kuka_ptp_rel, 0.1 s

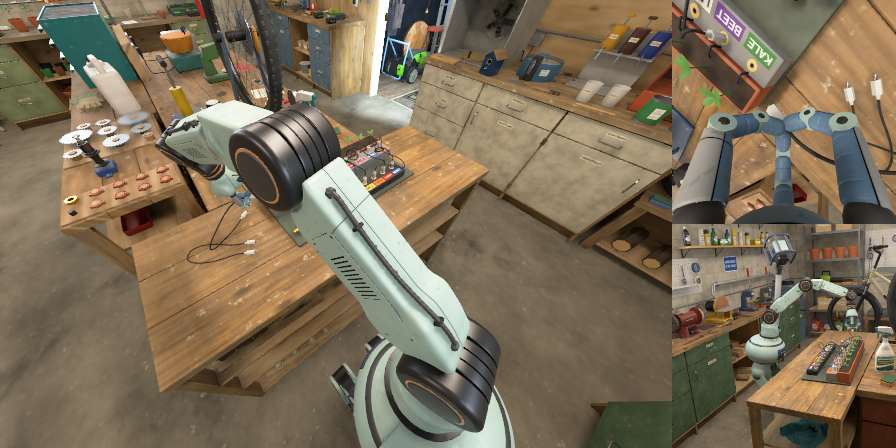R joints -16 38 68 -25 67 -75, 607 87 1009, 13 -33 -94, -17 92 -35, 1, tips 0 -7 129, 9 3 133, -8 4 132. Torso joints 267. Base. Camera 34 165 1511, 50 -37 -78, -60 -80 0

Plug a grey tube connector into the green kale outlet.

PTP_REL {A1 3.82, A2 -2.72, A3 3.27, A4 6.96, A5 -2.13, A6 -3.54}
GRIP(0.0)
